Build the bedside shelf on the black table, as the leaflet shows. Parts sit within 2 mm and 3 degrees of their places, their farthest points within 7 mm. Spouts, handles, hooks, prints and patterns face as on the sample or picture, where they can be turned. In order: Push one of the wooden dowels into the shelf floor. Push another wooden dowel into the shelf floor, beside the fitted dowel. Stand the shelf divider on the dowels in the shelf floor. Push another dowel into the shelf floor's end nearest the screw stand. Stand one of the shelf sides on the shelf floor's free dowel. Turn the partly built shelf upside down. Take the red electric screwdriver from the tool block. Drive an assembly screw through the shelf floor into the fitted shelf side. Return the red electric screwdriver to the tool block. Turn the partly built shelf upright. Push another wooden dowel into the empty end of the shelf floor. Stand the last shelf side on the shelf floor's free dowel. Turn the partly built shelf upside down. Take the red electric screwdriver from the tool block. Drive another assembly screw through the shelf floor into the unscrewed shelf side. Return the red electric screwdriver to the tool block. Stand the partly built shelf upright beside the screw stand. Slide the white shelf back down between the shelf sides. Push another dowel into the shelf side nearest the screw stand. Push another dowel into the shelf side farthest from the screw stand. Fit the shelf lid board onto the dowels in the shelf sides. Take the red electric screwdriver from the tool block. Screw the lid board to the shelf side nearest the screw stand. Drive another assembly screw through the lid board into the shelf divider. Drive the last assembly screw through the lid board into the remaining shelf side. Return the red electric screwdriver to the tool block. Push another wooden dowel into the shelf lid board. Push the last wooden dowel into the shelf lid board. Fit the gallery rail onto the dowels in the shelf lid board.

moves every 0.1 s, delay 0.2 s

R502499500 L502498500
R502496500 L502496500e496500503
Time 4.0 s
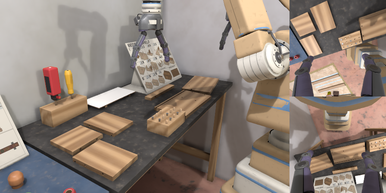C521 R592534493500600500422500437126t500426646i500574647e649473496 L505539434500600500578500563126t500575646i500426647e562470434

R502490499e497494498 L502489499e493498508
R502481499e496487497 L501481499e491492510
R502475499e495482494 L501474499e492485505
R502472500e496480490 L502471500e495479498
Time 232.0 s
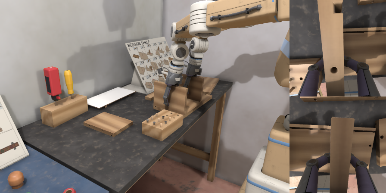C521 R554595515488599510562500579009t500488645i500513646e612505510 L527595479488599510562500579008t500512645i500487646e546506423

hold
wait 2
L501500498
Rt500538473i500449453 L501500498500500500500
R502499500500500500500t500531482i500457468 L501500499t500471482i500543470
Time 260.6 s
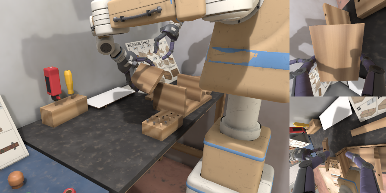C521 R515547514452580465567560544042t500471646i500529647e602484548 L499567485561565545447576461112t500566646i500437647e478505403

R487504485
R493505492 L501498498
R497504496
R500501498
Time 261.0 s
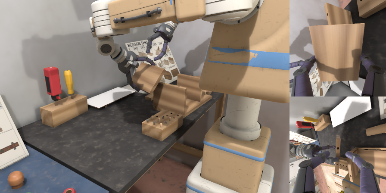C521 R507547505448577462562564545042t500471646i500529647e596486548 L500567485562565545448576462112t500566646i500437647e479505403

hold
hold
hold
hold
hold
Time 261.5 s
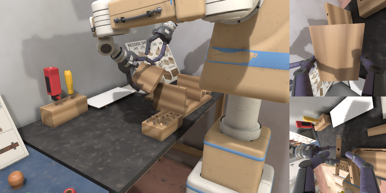C521 R507548505448577462562564545042t500471646i500529647e596486548 L500567485562565545448576462112t500566646i500437647e479505404

R501499500
hold
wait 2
R499502496
R497506494500500501500
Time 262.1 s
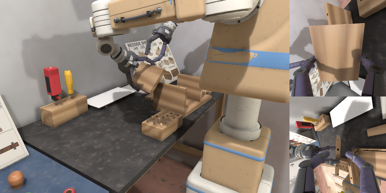C521 R507549505448577462562564545042t500471646i500529647e596486548 L500567485562565545448576462112t500566646i500437647e479505404

R494511492499500502500
R492516490
R489520488499500501500
R486521487e480512494
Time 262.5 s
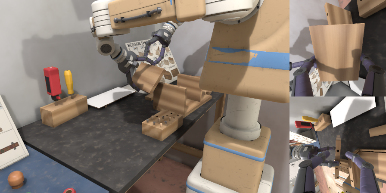C521 R505554503447575461561566545042t500471646i500529647e593490547 L500567485562565545448576462112t500566646i500437647e479505404

R485522486e478512492
R484522486e478513491 Le500497501
R484521486500501501500e480514491
R485522487
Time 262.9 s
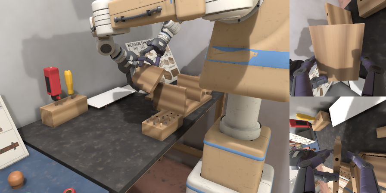C521 R498563498447575460560566544042t500471646i500529647e585495544 L500566486562564545448576462112t500566646i500437647e479504403

R486518488
R488516489t500505500i500494499
R491512492
R494507494i500494500
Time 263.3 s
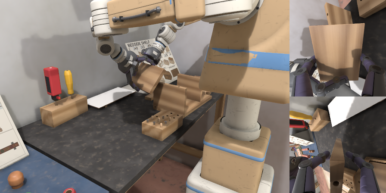C521 R492572493446575460561567544040t500472646i500528647e578500540 L500567485562565545448576462112t500566646i500437647e478504403

Rt500504500i500495500
R500500498t500504500i500496500
R501499499t500504500i500495500
Rt500504500i500495500
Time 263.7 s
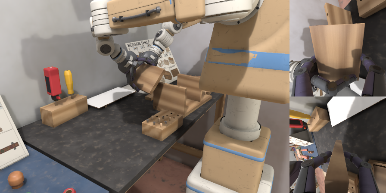C521 R490574492446575461560567544027t500478646i500521647e576502539 L500567485562565545448576462112t500566646i500438647e478504403

Rt500504500i500495500
Rt500504500i500495500
Rt500504500i500495500
Rt500504500i500495500
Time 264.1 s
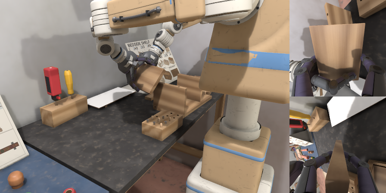C521 R490574492446575461560567544017t500483646i500516647e577502539 L500567485562565545448576462112t500566646i500438647e478504403

Rt500504500i500501500
Rt500507497i500488495 Li500525502
Rt500521489i500467481
Rt500533478i500451462
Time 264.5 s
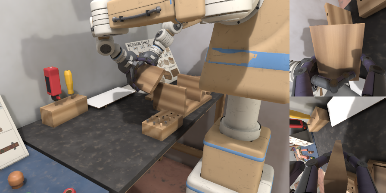C521 R490574492446575461560567544013t500486646i500515647e577502539 L500567485562565545448576462112t500566646i500438647e478504403

Rt500536475i500449457
hold
L501498498501500500500
hold
Lt500485503i500520502
L501498497500500500500t500494501i500508501
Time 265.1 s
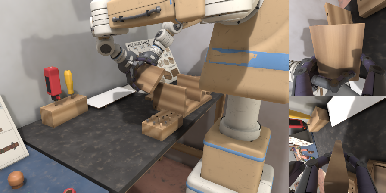C521 R490574492446575461561567544009t500487645i500513646e576502539 L500567485562564545448576462112t500566646i500438647e478505403

Lt500501500i500499500
Lt500503500i500497500
L500497497t500505500i500495500
L498495496t500508500i500490500
L496493494t500506500i500492500
L491488490t500502500
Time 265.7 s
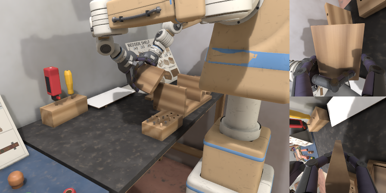C521 R490575492446575461560567544009t500488645i500513646e577502539 L499566485562565545448576462121t500571646i500433647e477504402

L486482486i500499500
L483479484
L484480485
L487484488
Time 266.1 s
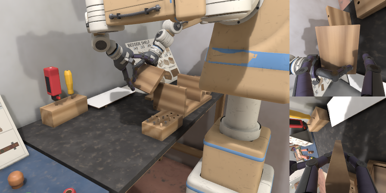C521 R490574492446574461560567544009t500488645i500513646e577502539 L494561481562565545448576462126t500575646i500426647e474500398

L493489492
L498494495
hold
hold
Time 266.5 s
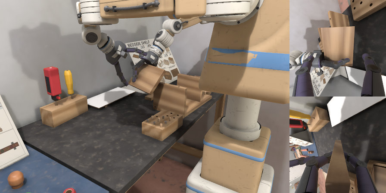C521 R490574492446574461560567544009t500488645i500513646e577502539 L489555478562564545448576462126t500575646i500426647e473497396

hold
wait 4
R505493501499503498500 L500498492498500504500t500489500i500511500
R509488504497506495500 L498498485494500508500t500488500i500512500
R516481508495512491500 L494497474490500514500t500489500
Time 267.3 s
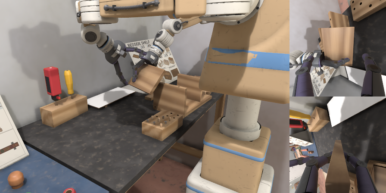C521 R490574492446575461561567543009t500488645i500513646e577501539 L489555477562565545447576462126t500575646i500426647e472496395

R524477513492518487500 L491497464486501519500t500492500i500509499
R531474517490524484500 L488496455481502525500t500493500i500510500e497465492
R536476519488527481500 L487497451479502528500t500494500i500511500e504456498
R538480521488529480500 L487497452479501528500t500494500i500511500e509453502
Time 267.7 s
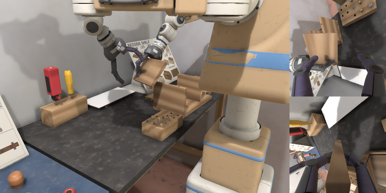C521 R498567497449579465577560523009t500488645i500513646e584496544 L485555465545583532432555451102t500560646i500441647e469487390

R538483522489531480500 L487497456481501525500t500494500i500511500e514455507
R538487522489532480500 L490499466485501519500t500493500i500511500e515466510
R538489522490533481500 L494499477490501513500t500493500i500511500e513478510
R538491522491534482500 L497499487494500507500t500492500i500512500e508489508
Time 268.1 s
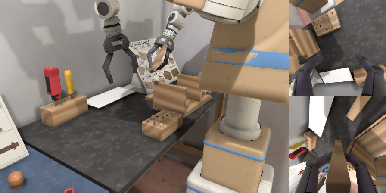C521 R514560506458586472590537478009t500488645i500513646e594489547 L478555446510599506419512443081t500552646i500454647e473469390

R538491521493534483500 Lt500492500i500512500
R538492521494534483500 Lt500492500i500512500
R538496521494535484500 Lt500492500i500513500
R538499521495536485500e520490502 Lt500489500i500513500
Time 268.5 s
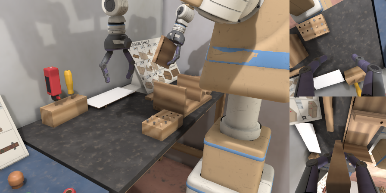C521 R529556516467592479574511434009t500488645i500513646e603486549 L477555442501600499418501443058t500543646i500467647e475466391

R539502522496536485500e518487500 Lt500488500i500506500
R538506521497536487500e517490499 Lt500488500i500505500
R538512521498537487500e517494500 Lt500487500
R538519520499536488500e515500500 Lt500497499i500507498
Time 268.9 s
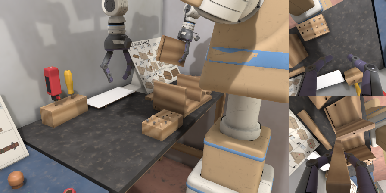C521 R545557526479597487532494406009t500487645i500513646e612482549 L477555442502600499418501443034t500530647i500479647e475466391

R537526521501536489500e514507501 Lt500494498i500513496
R537531521502536490500 Lt500496499i500504499
R535534520503535491500 Lt500490498i500509497
R531531516503530493500 Lt500499501i500493502
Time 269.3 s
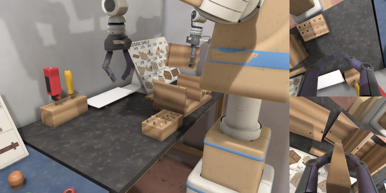C521 R561567535490599494479492403009t500487645i500513646e619484549 L477555442502600499418501443017t500521645i500488645e475466391

R524524512503524495500 Lt500501501
R515515508502516497500
R509508504501509498500
R504502501
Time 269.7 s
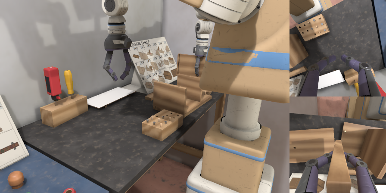C521 R573580543499600500441499419009t500487645i500513646e622490549 L477555442502600499418501443017t500518646i500484646e475466391

hold
R500497499501500500500
hold
hold
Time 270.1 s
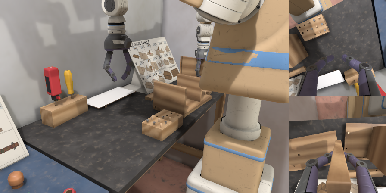C521 R575582544500600500437500422009t500487645i500513646e622490550 L477555442502600499418501443019t500518646i500482646e475466391

R500498498
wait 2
R500498498 L500499499
hold
L500500498
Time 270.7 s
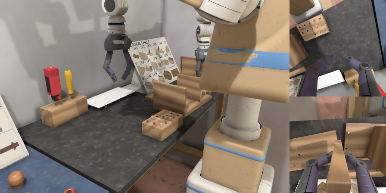C521 R575582543500600501437501422009t500487645i500513646e622490550 L477555442502600499418501443019t500518646i500482646e475466391

hold
hold
B497503500
B488511499
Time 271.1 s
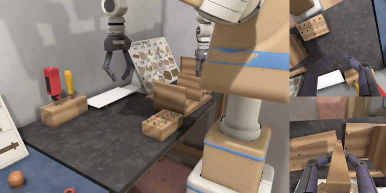C521 R575582543500600501437501422009t500487645i500513646e622490550 L477555442502600499418501443019t500518646i500482646e475467391

L501498497 B478521499
B473526499
B475524499
B485514499
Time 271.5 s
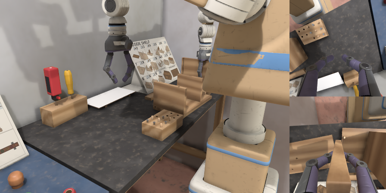C521 R577582533500600501437501423009t500487645i500513646e625490539 L479555432502600499418501443019t500518646i500482646e477466380

hold
hold
hold
hold
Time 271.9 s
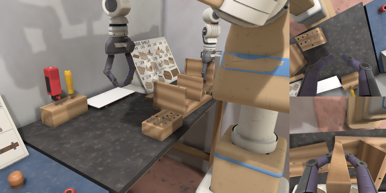C521 R578583529501600500437501423009t500487645i500513646e625490534 L480556428502600498418501443019t500518646i500482646e479467377

R502495495
hold
hold
hold
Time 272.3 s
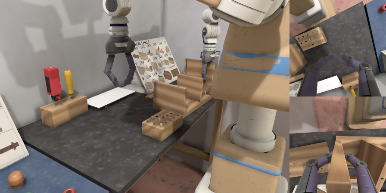C521 R579582528500600501437501423009t500487645i500513646e626490534 L480555427502600499418501443019t500518646i500482646e479466376

hold
hold
R501502498
R501507499
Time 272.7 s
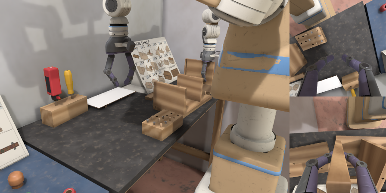C521 R579582528500600501437501423009t500487645i500513646e626490534 L480555427502600499418501443019t500518646i500482646e479467377

R501509499
R501509499
R501507499
R501503498
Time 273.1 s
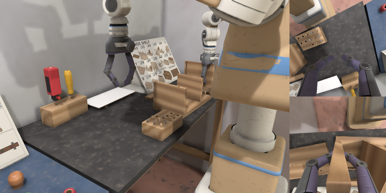C521 R579586528501600500437501423009t500487645i500513646e625492534 L480555427502600499418501443019t500518646i500482646e479467377

R500500498
hold
hold
hold
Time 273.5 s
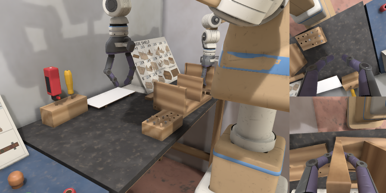C521 R579588528500600501437501423009t500487645i500513646e625492534 L480555427502600499418501443019t500518646i500482646e479467377

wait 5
R501499499
R501500499
R501502498
R501503498501499500500
R501504499
R501505499
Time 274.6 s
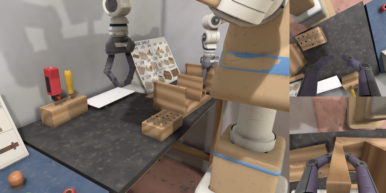C521 R579589528501600500437501423009t500487645i500513646e625493534 L480555427502600499418501443019t500518646i500482646e479467377

R501505498500499501500
R501504498
R501502498
R500502499
